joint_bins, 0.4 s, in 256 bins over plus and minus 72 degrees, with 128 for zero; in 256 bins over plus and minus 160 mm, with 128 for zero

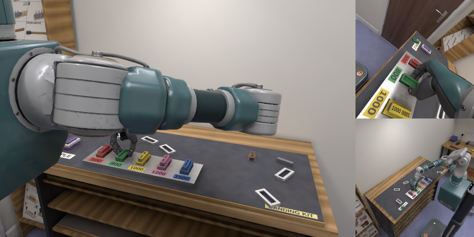R joints 73 43 -89 111 93 -50 -30, 431 11 44, -1 3 -100, -2 100 3, 22, tips 15 26 125, 23 64 125, 6 63 125, -10 42 57, -22 41 52. Torso joints 710. Base. Camera -244 -396 456, 89 29 -36, 32 -95 1

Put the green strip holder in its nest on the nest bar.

128 128 128 129 128 128 128 68 128 121 129 128 132 129 128 133 130 128 128 128 128 128 128 128 128 128 128
